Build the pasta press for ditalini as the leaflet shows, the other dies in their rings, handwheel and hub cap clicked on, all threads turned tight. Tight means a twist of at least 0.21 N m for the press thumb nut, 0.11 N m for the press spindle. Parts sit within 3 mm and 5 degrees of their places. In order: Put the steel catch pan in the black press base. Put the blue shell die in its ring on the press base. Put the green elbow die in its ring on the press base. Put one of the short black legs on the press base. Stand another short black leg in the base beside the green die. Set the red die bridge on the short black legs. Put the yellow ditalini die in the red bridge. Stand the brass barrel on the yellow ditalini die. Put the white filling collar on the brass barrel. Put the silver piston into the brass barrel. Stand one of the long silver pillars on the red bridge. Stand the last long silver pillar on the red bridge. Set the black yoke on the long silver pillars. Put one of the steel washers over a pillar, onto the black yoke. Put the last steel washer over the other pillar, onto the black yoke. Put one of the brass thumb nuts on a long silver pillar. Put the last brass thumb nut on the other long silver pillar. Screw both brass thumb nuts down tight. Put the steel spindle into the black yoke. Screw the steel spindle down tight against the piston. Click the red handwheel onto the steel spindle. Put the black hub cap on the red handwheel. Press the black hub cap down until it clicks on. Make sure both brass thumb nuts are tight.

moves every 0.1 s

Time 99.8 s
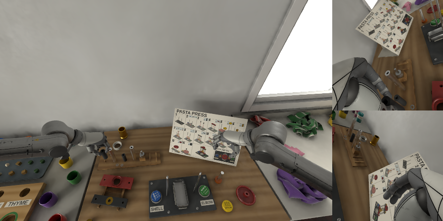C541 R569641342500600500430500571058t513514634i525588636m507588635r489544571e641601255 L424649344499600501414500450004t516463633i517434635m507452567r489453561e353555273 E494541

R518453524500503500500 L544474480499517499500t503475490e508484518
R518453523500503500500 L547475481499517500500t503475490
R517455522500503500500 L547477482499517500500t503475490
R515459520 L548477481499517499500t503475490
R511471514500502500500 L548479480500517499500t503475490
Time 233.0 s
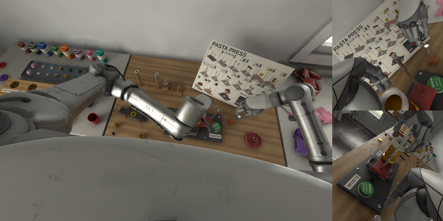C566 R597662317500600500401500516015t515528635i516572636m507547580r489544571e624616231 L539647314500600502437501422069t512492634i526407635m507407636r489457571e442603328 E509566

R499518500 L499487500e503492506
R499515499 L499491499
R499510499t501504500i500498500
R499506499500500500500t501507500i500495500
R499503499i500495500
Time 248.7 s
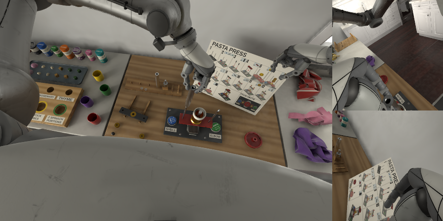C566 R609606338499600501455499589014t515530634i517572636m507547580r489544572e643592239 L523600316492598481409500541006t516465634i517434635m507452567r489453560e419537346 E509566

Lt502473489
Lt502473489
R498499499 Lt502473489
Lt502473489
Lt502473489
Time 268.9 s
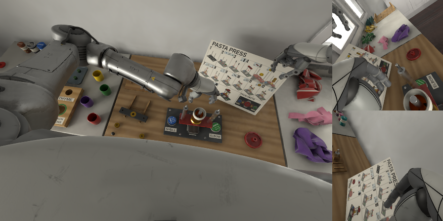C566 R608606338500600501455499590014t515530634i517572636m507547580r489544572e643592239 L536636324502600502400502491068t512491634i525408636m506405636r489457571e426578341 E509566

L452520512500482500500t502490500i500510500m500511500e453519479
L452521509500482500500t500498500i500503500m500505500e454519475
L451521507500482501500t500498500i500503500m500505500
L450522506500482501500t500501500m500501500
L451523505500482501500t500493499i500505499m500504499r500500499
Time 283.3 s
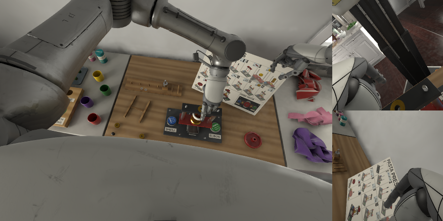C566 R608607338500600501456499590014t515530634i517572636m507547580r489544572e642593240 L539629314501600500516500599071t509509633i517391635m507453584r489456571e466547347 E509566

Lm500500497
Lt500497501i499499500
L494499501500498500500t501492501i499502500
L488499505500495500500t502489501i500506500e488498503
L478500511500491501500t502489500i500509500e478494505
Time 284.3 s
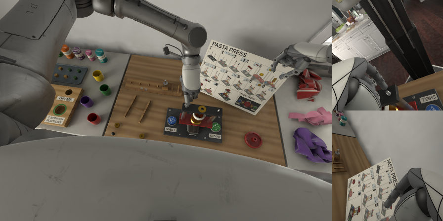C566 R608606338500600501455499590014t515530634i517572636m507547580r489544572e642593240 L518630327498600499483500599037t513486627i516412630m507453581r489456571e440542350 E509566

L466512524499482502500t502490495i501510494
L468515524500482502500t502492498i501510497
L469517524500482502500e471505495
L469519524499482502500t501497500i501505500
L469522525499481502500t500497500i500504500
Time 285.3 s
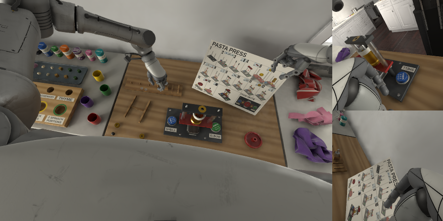C566 R608606338500600501456499590014t515530634i517572636m507547580r489544572e642593239 L485654354494600492424501565016t516473622i518429623m507453579r489456571e409554343 E509566

L470531526499482501500t500499500i500499500m500500499r500500499
L469532527499481501500t500500501m500500501r500500501
L470532527499481501500t499503501r500500501e495523493
L470532526499482501500e499524494
L471531526499483501500e502526493
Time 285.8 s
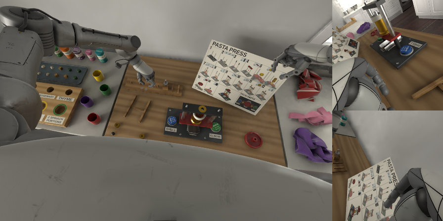C566 R608606338500600501456499590014t515530634i517572636m507547580r489544572e643593239 L470671369496599487407501536013t516470622i518428623m507453580r489456571e405566338 E509566

L472530525499483501500e504527493
L478523519500487501500e506522495
L485515512500491500500e505516496
L493507506501495500500
hold
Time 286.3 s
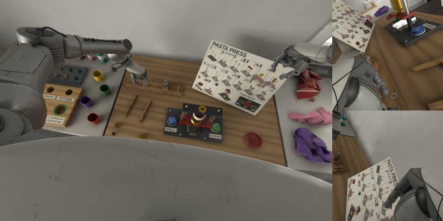C566 R608606338500600501456499590014t515530634i517572636m507547580r489544572e643593239 L460683378498599484401501515013t516470622i518428623m507453580r489456571e406576335 E509566

hold
hold
hold
L500505498
L500512497
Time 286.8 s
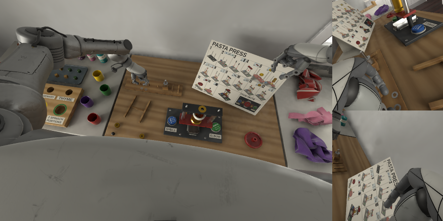C566 R608606338500600501456499590014t515530634i517572636m507547580r489544572e642593239 L460684378498599485401500515013t516470622i518428623m507453580r489456571e406576335 E509566

L500515497
L500513497
L500511497500500500500
L499509497
L499507498
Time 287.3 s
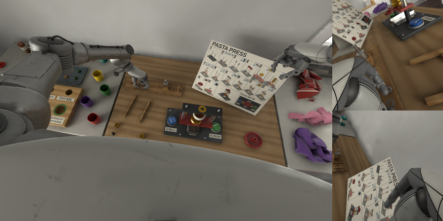C566 R608606338500600501456499590014t515530634i517572636m507547580r489544572e642593239 L460691377498599485401500515013t516470622i518428623m507453580r489456571e409583334 E509566

L499504498
hold
hold
Lt500499501i500501501
R499499499 Lt501496501i500504501
hold
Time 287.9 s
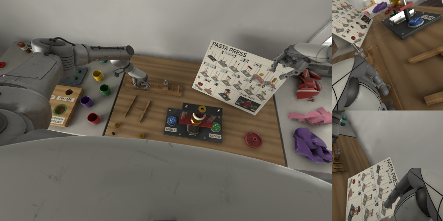C566 R608606338500600501456499590014t515530634i517572636m507547580r489544572e642593240 L460692377498599485401500515012t516469622i518429624m507453580r489456571e410583334 E509566

Lt501495500i500505500
Lt501495500i501505500
Lt501495500i501505500
Lt501495500i501504500
Lt501495500i500504500
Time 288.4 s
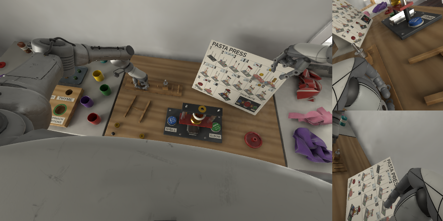C566 R608606338500600501456499590014t515530634i517572636m507547580r489544572e642593240 L460692377498599485401500515001t518462622i519436623m507453580r489456571e410584334 E509566

Lt501495500i500504500
Lt500499500i500501500
Lt500496498i500503498m500500498r500500498
Li500504498m500500496r500500497
L499500499t500495498i500505498r500500497
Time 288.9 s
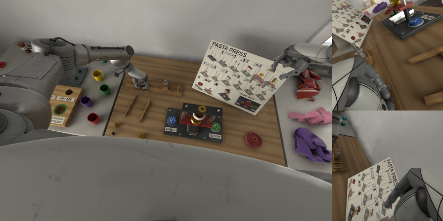C566 R608606338500600501456499590014t515530634i517572636m507547580r489544572e642593240 L460692377498599485401500515000t518461622i519437623m507453578r489456570e410584334 E509566

L499497499t500495499m500500497r500500497
L498494499m500500497r500500497
L498490499t500495499m500500497r500500497
L499488498t500497499i500503499m500500497r500499497e498491504
L500487498m500499499
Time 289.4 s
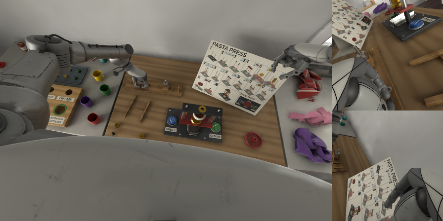C566 R608606338500600501456499590014t515530634i517572636m507547580r489544572e642593239 L460689377498599485401500515000t518461623i519437624m507453573r489456565e408580334 E509566

L500486499r500499500
L500491499
hold
hold
L499499499
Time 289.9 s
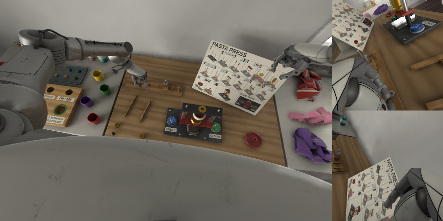C566 R608606338500600501456499590014t515530634i517572636m507547580r489544572e642593239 L460685377498599485401500515000t518461623i519437624m507452572r489455565e406577335 E509566

L499497499t500496498i501504498m500500501
L499490499t500495498i501505498m500500499r500500499
L499482498500501500500t500494498m500500498r500499498
L498470492500504500500t500494498m500500497
L498460485500507500500t500494498r500499498e483467503
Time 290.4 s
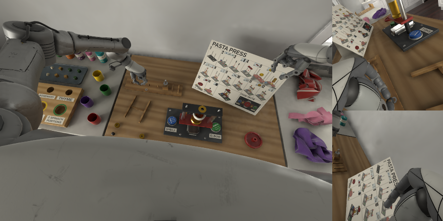C566 R608606338500600501456499590014t515530634i517572636m507547580r489544572e642593239 L459676374497599485402500519000t518461622i519437624m507452570r489454563e401572335 E509566

L496458473500511500500t500494498i501506497m500499498e480462500
L496459464499515500500t500493497i501508496r500500498e480465497
L500462458499514500500t500491497i501509496e480469494
L506466456499510500500t500490496i502510495m500500499e485472495
L512468455499506500500t500489496i502511495e489471496
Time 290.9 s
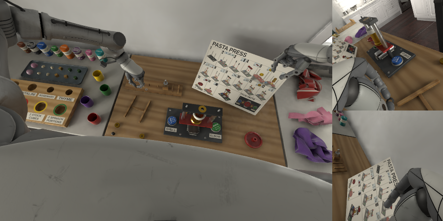C566 R608606338500600501456499590014t515530634i517572636m507547580r489544572e643593239 L460656355494599487408499539000t518461623i519437624m507451568r489454561e390552333 E509566

L516469454499503500500t500488495i502512494r499499499e491473496
L518470453499502500500t500488495e494475497
Re500500502 L519471454t500488495e498475499
L522474456499501499500t500488495e504478502
L527477459t500488495
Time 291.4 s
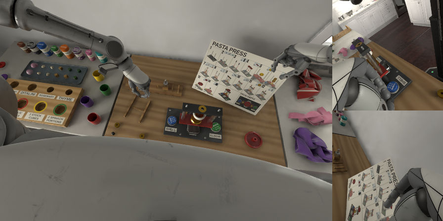C566 R608606338500600501456499590014t515530634i517572636m507547580r489544572e643592240 L471640332494599487409500542000t518461622i519437624m507452568r488453560e388536332 E509566

L535481464t500488495
L542485470499499500500t500488495
L548489477t500490496i502511494e542490523
L552491485t500491497i502510495
L554493490500499499500t500490496
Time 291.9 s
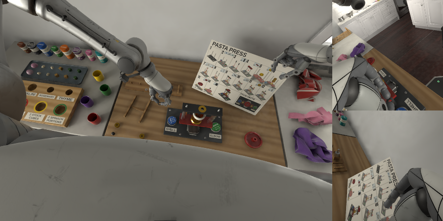C566 R608606339500600501456499590014t515530634i517572636m507547580r489544572e642592240 L496634319493599486409499541000t518461623i519437624m507452568r488453560e406530342 E509566

L555494492t500488496i502512494
L553493494t500488495e548505514
L549494495t500488495e544503511
L537496496t500488495
L523497498t500488495
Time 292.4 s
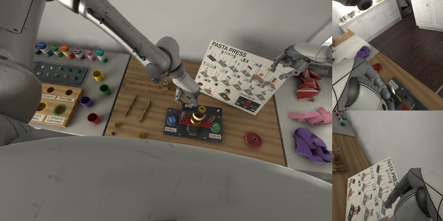C566 R608607338500600501456499590014t515530634i517572636m507547580r489544572e642593239 L520632317493599485409500541000t518461623i519437624m507452568r488453560e429532348 E509566

L510498499t500488495
Lt500491497i502509496
Lt499494498i501506497
Lt499494498
L499500499t499494498r500500501
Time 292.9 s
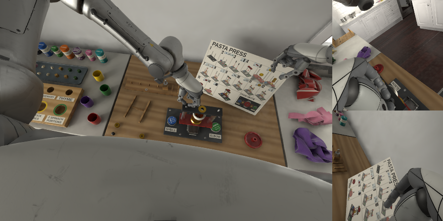C566 R608606338500600501456499590014t515530634i517572636m507547580r489544572e642593240 L522631317494599486409500540000t518461623i519437624m507452568r488453560e431533349 E509566

L500503499t499494497
L500505500t499494497
L499506500t499494497
L499506499t499494498m500500501
L499504498t499494498
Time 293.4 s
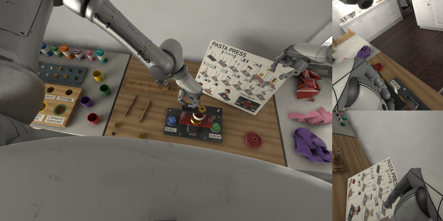C566 R608606338500600501456499590014t515530634i517572636m507547580r489544572e642593239 L522634317494599485409500541001t518461623i519437624m507452569r488453561e432535349 E509566

L499502499t499494498
L498501499t499494498
Lt499494498
Lt499494498
Lt499494498
Lt499494498
